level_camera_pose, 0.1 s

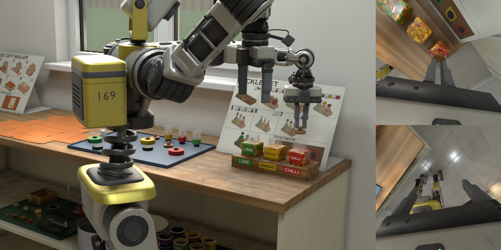R 166 247 1421, 0 100 0, 37 0 -93, 110. L 359 406 1775, 0 100 0, 100 0 -4, 12. Base. Camera 1427, 0 23 97, 100 -1 0
R542562605500600500537500407110 L590602694500600500600500496012 B500500500

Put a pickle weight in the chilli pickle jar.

R541562605 L590603694500600500600500496009
